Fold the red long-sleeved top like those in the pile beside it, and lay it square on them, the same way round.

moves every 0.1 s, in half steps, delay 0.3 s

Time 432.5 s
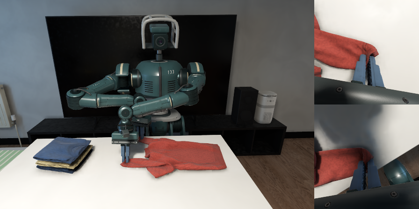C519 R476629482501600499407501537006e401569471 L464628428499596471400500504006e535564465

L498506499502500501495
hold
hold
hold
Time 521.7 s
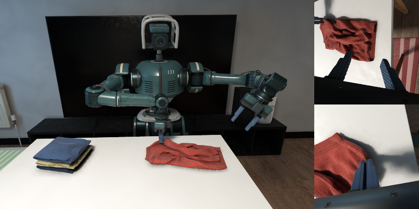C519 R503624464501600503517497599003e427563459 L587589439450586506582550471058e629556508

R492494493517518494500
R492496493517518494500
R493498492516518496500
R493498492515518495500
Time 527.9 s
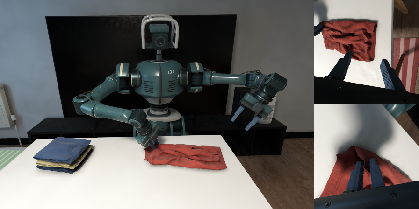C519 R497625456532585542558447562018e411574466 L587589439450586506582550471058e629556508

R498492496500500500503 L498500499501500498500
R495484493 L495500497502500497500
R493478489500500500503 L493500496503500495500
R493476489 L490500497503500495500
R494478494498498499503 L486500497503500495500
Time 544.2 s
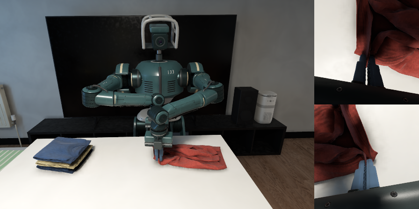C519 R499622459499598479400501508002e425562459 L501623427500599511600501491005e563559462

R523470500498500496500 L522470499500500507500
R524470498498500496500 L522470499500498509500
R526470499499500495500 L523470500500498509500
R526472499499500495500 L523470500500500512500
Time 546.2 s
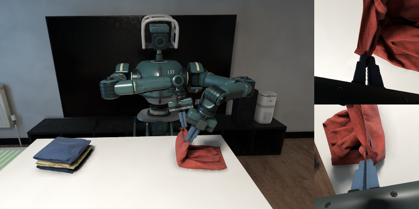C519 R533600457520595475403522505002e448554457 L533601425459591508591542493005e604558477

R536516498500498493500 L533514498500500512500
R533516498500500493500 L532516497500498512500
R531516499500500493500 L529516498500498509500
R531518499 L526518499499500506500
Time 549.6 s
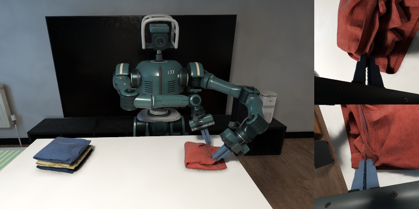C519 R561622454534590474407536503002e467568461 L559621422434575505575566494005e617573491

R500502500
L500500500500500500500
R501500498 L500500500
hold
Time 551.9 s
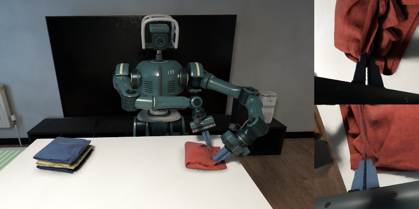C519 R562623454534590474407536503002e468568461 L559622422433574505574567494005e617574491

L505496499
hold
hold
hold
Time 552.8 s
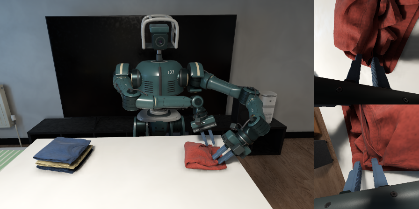C519 R563623454534590474407536504021e469568462 L560622422433574505574567494020e617574491

R517496498 L519492499500500500503
R519494499 L519490499
R519492499498500499500 L519488499500500500503
R519488499498500496500 L521486500
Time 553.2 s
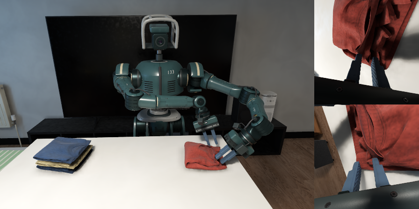C519 R566622454534591474407536504024e473568463 L564621422433574505574567494022e617573492

R520486498499500495503 L521482500
R517484498499500495500 L518480497
R513482498499502495504 L518480497498502499505
R507480500503508495500 L515480497494510494500
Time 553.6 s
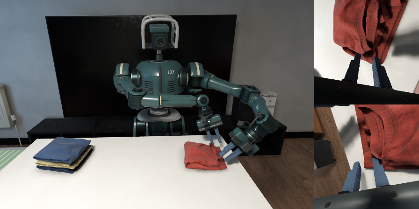C519 R571620453536589473407538503027e476567464 L568617422433574505574567494025e618572492

R501480503507516495503 L515482497488518489503
R497480505509520496500 L515482495485522487500
R498478508510520494503 L515480495484524488503
R496476511510520494500 L514480492484524488500
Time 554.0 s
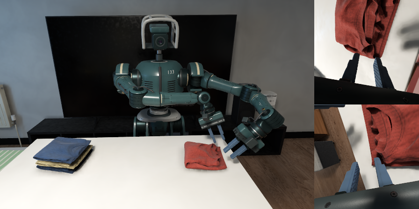C519 R572616454537589473409541510034e476566465 L572613421437577506576563485033e618569491

R492476514510520494503 L515480490485522487504
R491476516510520494500 L513480489485522487500
R490474517509520496503 L511478488485524487503
R486470520510520494500e493498496 L512476486485524487500
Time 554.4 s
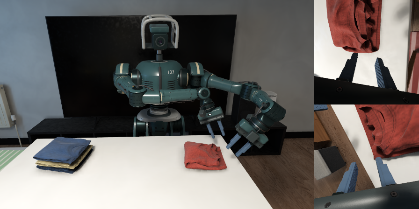C519 R572611456537589474413543525040e476565464 L575609419444583507577554466039e617567490

R484472521510520494500e491500495 L511478485485522489500e491480488
R486476517509516496500 L507482488489518491500e494482494
R489482512505512499500 L505486491491512492500e498484496
R494492506503506499500 Le499492497
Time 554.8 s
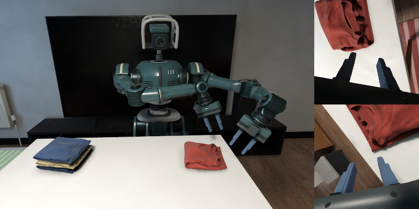C519 R568604460537590475422544543043e474564463 L578604416455589505573540445043e615562487

L501498498498502499503
R500500500
hold
hold
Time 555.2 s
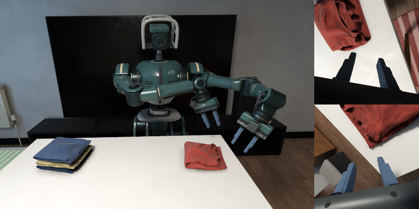C519 R567602462537590476425544549043e473563463 L578602415458591504571535439046e615560486

hold
R498504499502506501500 L495504501501506498500
R497506498504514500500 L489506503499512497500
R496510495505520499500 L485510503499518495500
R496512495507524500500 L481512505498524492500
R494514494509526500500 L479512504498526492500
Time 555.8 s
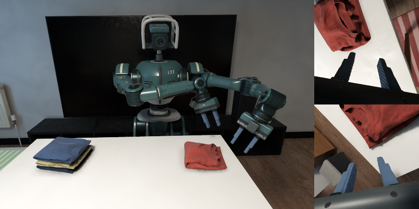C519 R567602462535590476426543552043e473563463 L578602415459591505569535437046e614560485

R494514494510528499500 L481512505498526492500
R494514494508528498500 L479514504498526492500
R494512494507528500500 L479514504498526492497
R494512494509528500500 L479514504498526492500
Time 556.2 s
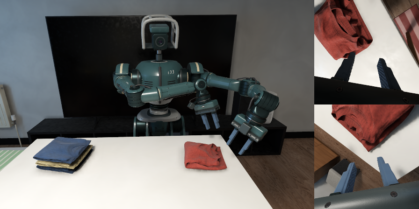C519 R565605461531592475437540567043e474565463 L574605416466593510559530425046e611561482

R494514494509528500500 L481512505499526495500
R495514497507526500500 L481512505499528495500
R495512497507526500500 L481514505498526492500
R494512494508528498500 L479514504498526492500
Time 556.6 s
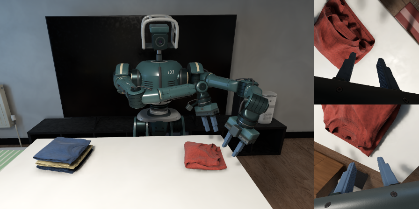C519 R564608459526593475454535582043e476567464 L569608417474595515544525414043e607561479

R494512494510528499500 L480512502498526492500
R494514494509528500500 L480512502498526492500
R493514496507526500500 L480512502498526492500
R493512496507526500500 L482514503498526492500
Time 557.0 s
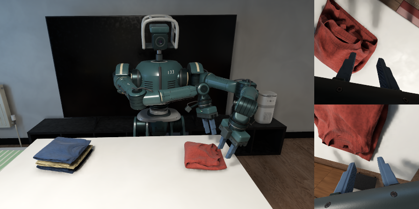C519 R563611458522595476473530592043e477568465 L565611418483597518526522406043e604561477

R494512494509528500500 L480512502498526492500
R496514495509528500500 L480512502498526492500
R495512497507526500500 L480512502499526495500
R497510498505522499500e500516504 L485510503499520495500
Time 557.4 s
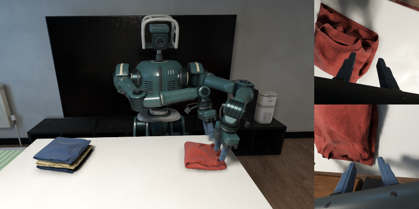C519 R561614457517596478493523597043e478570466 L560614419493598519508519402043e600561474

R497506498505516499500 L489508503499514495500
R498504499 L495504501499508497500
hold
hold
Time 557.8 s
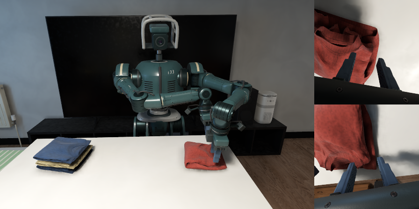C519 R561616457514597481511518598043e478573467 L557616420501598518492518402043e597562472

hold
R498504499 L499504497
R497508498 L500510496
R494514499 L499514495
R494518499 L500518493499500502503
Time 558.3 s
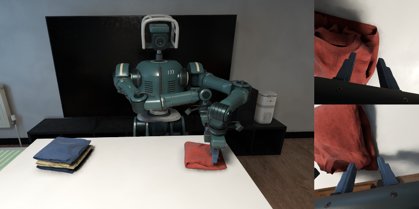C519 R560617457514597481513517598043e478573467 L556616420502598518490518402043e597562472

R497518498 L499518495
R498518499 L499518497
R498518499 L499518497
R498518499 L500518500
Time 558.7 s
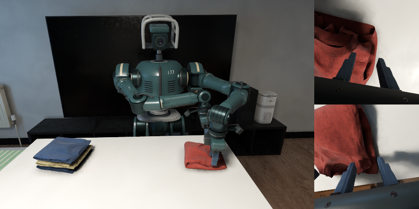C519 R559620456513597481513517598043e477575466 L556620418501598517490517402046e596564472

R500516500 L500516500
R500514500 L500516500
R500512500 L500512500
R500508500 L500508500
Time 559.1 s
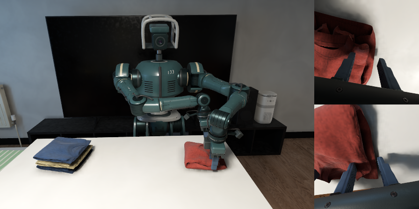C519 R559624456513597481513517598043e476577467 L556624418501598517490517402046e595565472

R500504500 L500504500
hold
hold
hold
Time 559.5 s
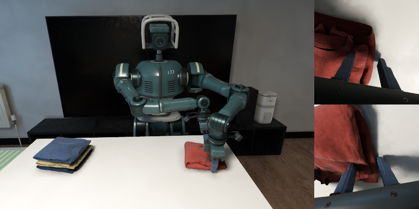C519 R559626456514597481513517598043e476578467 L556626418501599517490517402046e595566472

hold
R500502500 L500502500
R500504500 L500504500
R500504500 L500506500
R501504498 L502506501
R501506498 L501506503
hold
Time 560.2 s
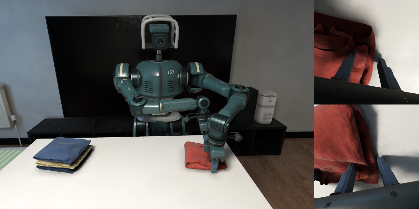C519 R559626456514597481513517598043e476578467 L556627418501599517490517402046e595567472

R500504500 L500504500
R501504498500500500494 L500506500500500500494
hold
R501504498500500500493 L501504503500500500489
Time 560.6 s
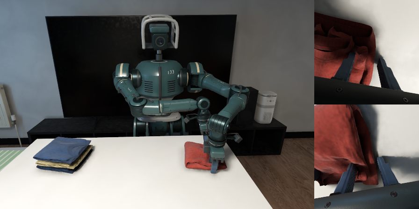C519 R559627456514597481513517598043e476578467 L556628418501599517490517402046e595567472

R501504498 L501504503
R501504498500500500491 L501504503500500500491
R501504498
R501504498500500500494 L500506500500500500494
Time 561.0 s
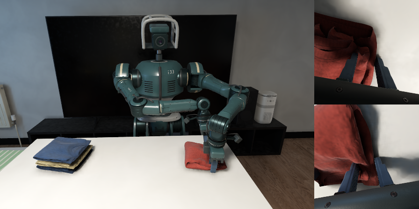C519 R559628455513597481513517598032e476578467 L556628419501598517490517402033e595567472

R501504498 L502506501
R501506498502500501493 L502506501498500499490
R501506498 L502506501
R501506498503500499494 L502508501499500502496
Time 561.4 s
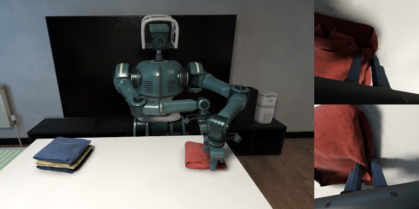C519 R559628455513597480513518597018e476578467 L556628419501598518490518402020e596567472

hold
R500508500 L502506501
R498508499
R499508497 L501508503
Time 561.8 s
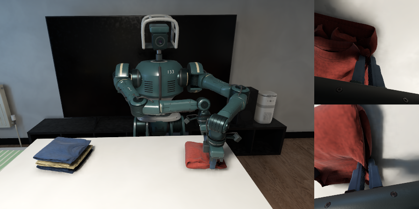C519 R559627454514597480513518597008e476578467 L556628420501598517490517402008e596567472

L501506503
R500506500
hold
L501506498
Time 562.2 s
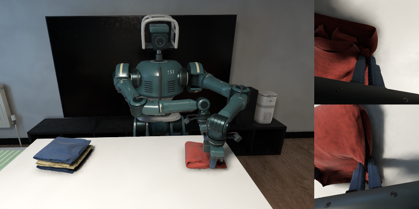C519 R559627454514597480513518598007e476578467 L556628420501599517490517402008e597567473

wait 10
R498502499 L500502500499498497500
R498498499 L500496500
R498492499501500498500 L501490498500500496500
R500486500 L501484498500500493500
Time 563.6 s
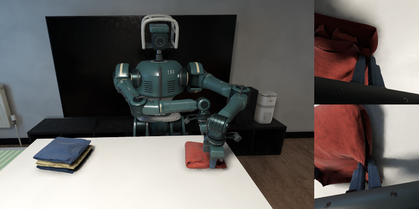C519 R559627454514597481513518598007e476578467 L556628420501598517490517402008e597567473

R500482500501500498500 L498480499500500493500
R499480502502500497500 L497478501499500495500
R497480501 L498480499499500495500
R497482501499500497500 L497480498500500493500
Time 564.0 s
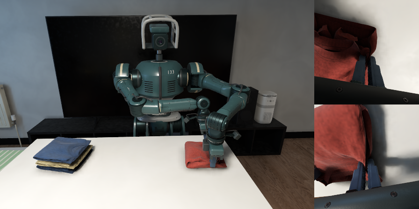C519 R559625454515597481513517598007e476577466 L556625420505598517491517402007e596565472

R498482499499498497500 L497480498501500494500
R498482499499500497500 L498480499501500494500
R497482501499500497500 L497480501499500495500
R495480501 L496482500499502495500
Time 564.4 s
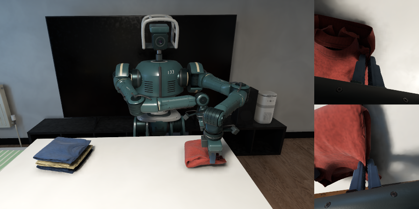C519 R558621454517597481513517598007e474575465 L555620420510598516492517402007e594562471

R495480501502500497500 L496480500500500493500
R496480500500500496500 L494480499500500493500
R496480500499500497500 L494482499500500493500
R495480501499500497500 L496482500499500495500
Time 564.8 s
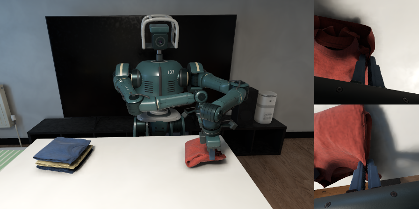C519 R558616454519596481513517598007e472574464 L555616420514598516492517402007e593560470

R495482501 L495480501499500495500
R495482501499500497500 L493480500501500494500
R495484501 L493486500500500496500
R496490500501500498500 L496490500499500497500e493486496
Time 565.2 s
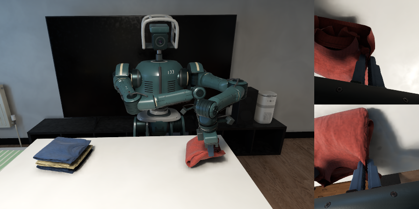C519 R556612454521596481514517598007e470572463 L554612420519597515493517402007e591558469

R498494499 Le495486497
hold
hold
R501500503 L500498500
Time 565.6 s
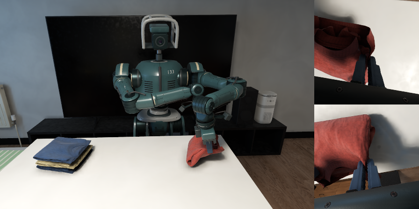C519 R555609454523595481514516598007e469571462 L552609420522596515494517402007e589555468

hold
hold
hold
R500500500
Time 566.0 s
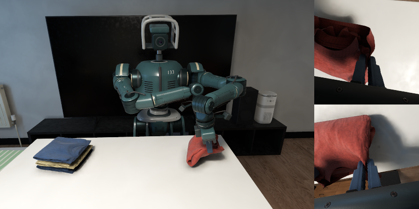C519 R555609454523595481514516598007e469572462 L552609420522596515494517402007e589555468

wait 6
R497492501499500497500 L497492501499500497500
R495482501 L494482499500500496500e489482496
R490472501500500496500 L489470499499500495500e484464496
R488466500500500496500 L488466500500500493500e480460495
R486464501499500495500 L486464501500500493500e477458496
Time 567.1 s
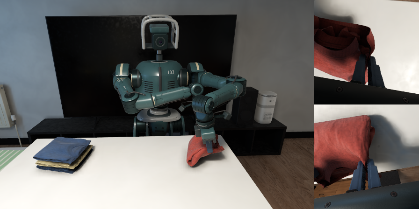C519 R555608454524595481514516598007e468571462 L552608420523596515494517402007e588553468

R484464500499502495500 L484464500500500493500e474458497
R481468501500502493500 L482466499500500493500e471462498
R481468501501500494500 L482468499500500493500e469460498
R481470501500500496500 L479470500500500493500e468462500
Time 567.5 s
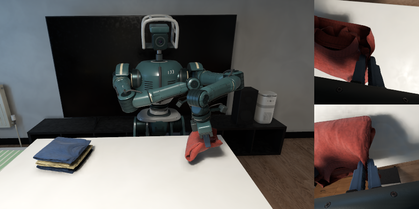C519 R552600455528594480515517597007e464569460 L549600420528595515495517402007e583544467

R481472501500500496500 L478470499499500495500e469472498
R478474499500500496500 L478472499499500495500e467476497
R475474499499500497500 L478474499499500495500e465470501
R472474500499500497500 L473474499500500496500
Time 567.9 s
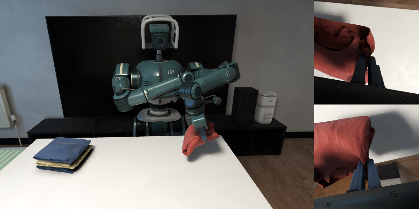C519 R548593455532593480516516597007e459567459 L545593420533593514496516401007e576536467

R472474500500500496500 L470474499500500496500
R470478499500500496500 L469476498500500496500e464484502
R470478499 L469478498499500495500e459478504
R466478499499500497500 L469480498e460484502
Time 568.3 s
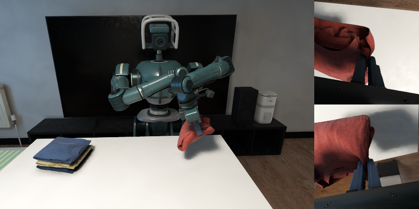C519 R542587455534591479517516597007e453566458 L539587420537592514496516401007e569532467

R467480497 L469480498499500497500
R473486499501500498500 L473484499500500496500
R481490501501500498500 L479490500
R490496501 L488496500
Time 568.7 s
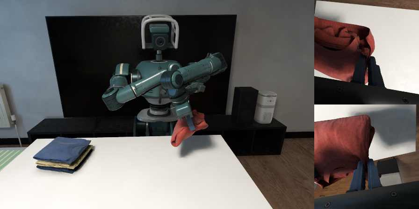C519 R535582454537590478517516597007e447565457 L532582420540591513497516401007e560528468

hold
R500500500
hold
hold
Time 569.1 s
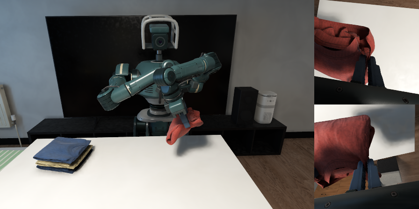C519 R532581454538590479517516597007e444565457 L528580420542590513497516401007e556528468

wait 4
B500497500
B500494500
B500490500
B500487500
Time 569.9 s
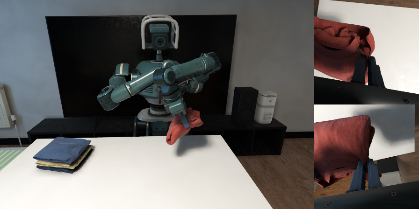C519 R532581454538590479517516597007e444565457 L528581420541590513497516401007e556529468

B500483500
B500480499
B500477499
B500475500
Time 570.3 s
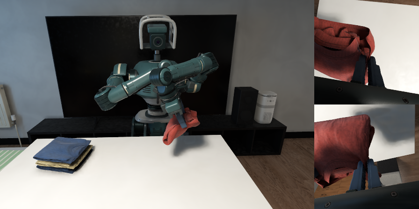C519 R527581454538590479517516597007e438565457 L524581420541590513497516401007e550529467

B500473500
B500470500
B500468500
B500466500
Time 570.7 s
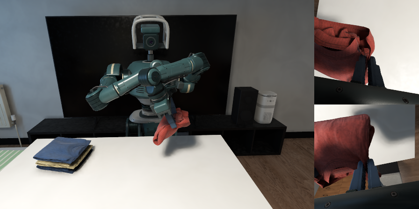C519 R516581454538590479517516597007e427565457 L513581419541590513497516401007e539529467

B500465499
B500464499
B500463499
B500462500
